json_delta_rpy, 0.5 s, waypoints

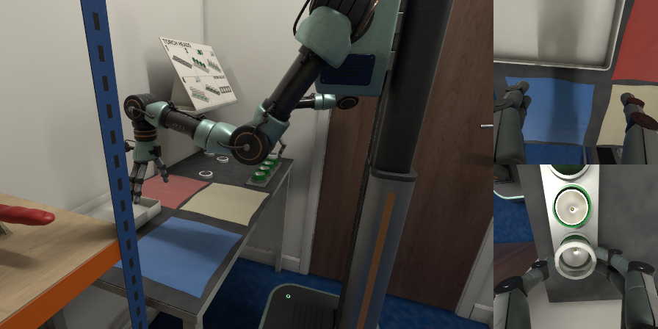R 328 -416 820, 0 0 -100, 100 -4 0, 54, tips 0 -37 146, 12 34 146, -12 35 147. L 544 237 875, 0 0 -100, 0 -100 0, 126, tips 0 75 145, 12 -74 147, -12 -74 147. Base. Camera 58 830 1216, 29 -89 -34, -95 -32 3

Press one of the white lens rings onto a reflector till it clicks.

{"right": {"position": {"x": -0.3, "y": -0.2, "z": -5.1}, "rotation": {"roll": 0.1, "pitch": 0.1, "yaw": 0.0}, "grip": 0.31, "thumb": {"thumb_x": 0.0, "thumb_y": 7.8, "thumb_z": -1.7}, "index": {"index_x": 0.0, "index_y": -6.1, "index_z": -1.0}, "middle": {"middle_x": 0.0, "middle_y": -7.1, "middle_z": -1.0}}, "left": {"position": {"x": 0.2, "y": 0.2, "z": -0.2}}}
